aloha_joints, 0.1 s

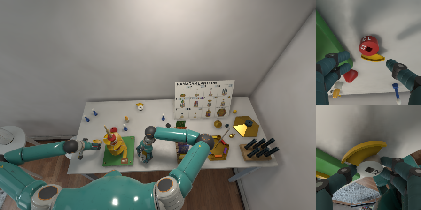R joints 75 62 -68 122 95 -72 -156, 320 -106 47, -31 28 -91, -67 -74 -1, 36, tips 0 -26 145, 12 27 146, -12 27 147. L joints 74 83 -74 137 -130 61 154, 422 221 65, 40 -14 -91, 33 94 0, 61, tips 0 39 145, 12 -39 146, -12 -38 147. Torso joints 434. Base. Camera -16 -199 1112, 57 -2 -82, -6 -100 -1
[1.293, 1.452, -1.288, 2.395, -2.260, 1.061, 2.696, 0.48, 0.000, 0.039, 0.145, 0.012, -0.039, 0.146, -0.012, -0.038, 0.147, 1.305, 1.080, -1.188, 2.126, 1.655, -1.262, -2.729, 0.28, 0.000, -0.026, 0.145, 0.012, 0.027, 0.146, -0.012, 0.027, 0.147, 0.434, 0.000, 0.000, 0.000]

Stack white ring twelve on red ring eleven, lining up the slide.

[1.293, 1.451, -1.288, 2.394, -2.261, 1.061, 2.696, 0.49, 0.000, 0.040, 0.145, 0.012, -0.039, 0.146, -0.012, -0.039, 0.147, 1.379, 1.127, -1.112, 2.185, 1.766, -1.321, -2.664, 0.17, 0.000, -0.012, 0.140, 0.012, 0.015, 0.143, -0.012, 0.013, 0.143, 0.434, 0.000, 0.000, 0.000]
